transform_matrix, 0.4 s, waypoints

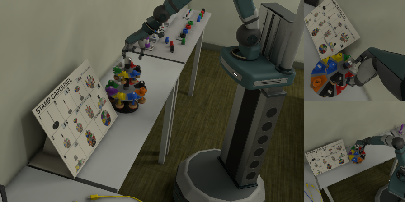R 598 -83 266, 1 0 -100, 98 -18 1, 35, tips 15 15 124, 13 85 125, 7 43 74. Base. Camera 1073 1408 1071, -31 -77 -55, -95 31 9
matrix: 0.179 0.984 0.007 0.598 0.984 -0.179 -0.001 -0.083 0.000 0.007 -1.000 0.266; gripper: 0.035; thumb: 0.015 0.015 0.124; index: 0.013 0.085 0.125; middle: 0.007 0.043 0.074
base: 0.000 0.000 0.000

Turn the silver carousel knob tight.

matrix: 0.156 0.988 0.004 0.575 0.988 -0.156 -0.001 -0.066 0.000 0.004 -1.000 0.266; gripper: 0.029; index: 0.016 0.074 0.125
